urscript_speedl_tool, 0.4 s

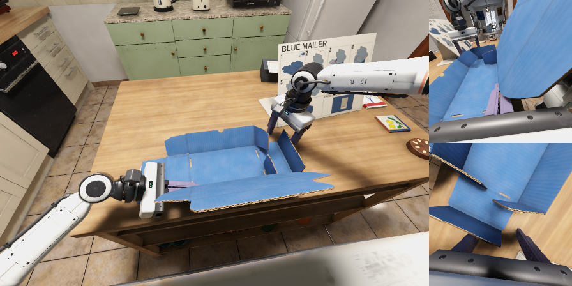R 239 493 400, 0 100 0, -46 0 89, 90. L -29 466 196, 89 44 15, 16 1 -99, 2. Base. Head -9 52. Camera 1359, 0 78 62, 100 0 0

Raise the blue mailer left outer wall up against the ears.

speedl(in_tool([0.021, 0.014, -0.008, 0.00, 0.00, 0.07]), a=5) # right
rq_move(33) # right
speedl(in_tool([0.000, -0.001, 0.001, 0.00, 0.00, 0.00]), a=5) # left
rq_move(255) # left
set_base([0.000, 0.000, 0.000])
set_head([0.00, 0.00])
